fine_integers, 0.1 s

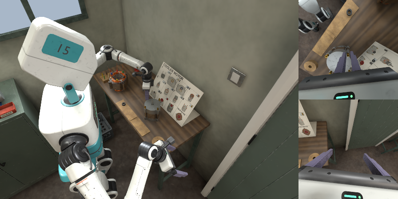R 490 -297 1022, 61 3 -79, 4 -100 0, 128. L 482 249 930, 1 1 -100, 35 94 1, 18. Camera 243 -632 1891, 19 65 -73, 96 -28 0
48957,-29689,102153,-29627,-670,-10047,12800,48242,24940,93006,5646,30851,112,1802

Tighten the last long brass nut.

48969,-29703,102132,-29627,-669,-10046,12800,48315,24939,93032,5604,30846,109,1802
